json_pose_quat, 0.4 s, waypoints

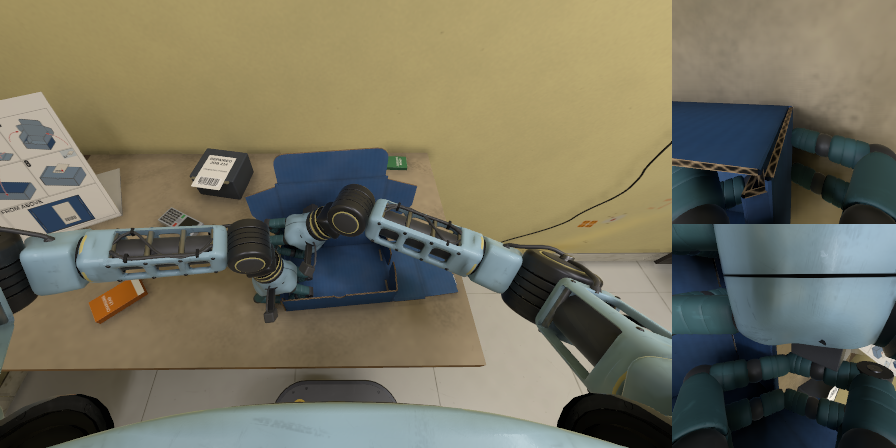R 422 127 72, 10 70 -71, -6 72 69, 0, tips 18 -2 102, 19 7 106, -19 5 106, -19 -5 105. L 342 102 -1, 1 -15 -99, -8 99 -15, 5, tips 19 12 107, 19 -10 106, -19 -9 105, -19 12 109. Base. Head 0 56. Camera 122 0 601, 56 0 -83, 0 -100 0
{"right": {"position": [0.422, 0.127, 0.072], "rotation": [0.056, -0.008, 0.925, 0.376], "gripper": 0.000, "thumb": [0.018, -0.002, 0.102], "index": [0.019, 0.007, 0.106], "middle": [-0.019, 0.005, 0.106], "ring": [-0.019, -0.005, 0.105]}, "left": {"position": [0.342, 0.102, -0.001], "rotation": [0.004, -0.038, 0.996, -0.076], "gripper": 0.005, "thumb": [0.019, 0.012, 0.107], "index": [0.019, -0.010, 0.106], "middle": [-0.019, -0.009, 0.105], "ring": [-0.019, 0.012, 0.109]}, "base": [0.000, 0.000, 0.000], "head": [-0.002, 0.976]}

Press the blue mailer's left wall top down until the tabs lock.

{"right": {"position": [0.422, 0.126, 0.061], "rotation": [0.058, -0.009, 0.925, 0.376], "thumb": [0.018, -0.005, 0.100], "index": [0.019, -0.002, 0.094], "middle": [-0.019, -0.002, 0.094], "ring": [-0.019, 0.002, 0.094]}, "left": {"position": [0.343, 0.103, -0.001], "rotation": [0.004, -0.038, 0.996, -0.078], "gripper": 0.000, "thumb": [0.019, 0.009, 0.106], "index": [0.019, -0.003, 0.099], "middle": [-0.019, -0.002, 0.098], "ring": [-0.019, 0.007, 0.106]}}
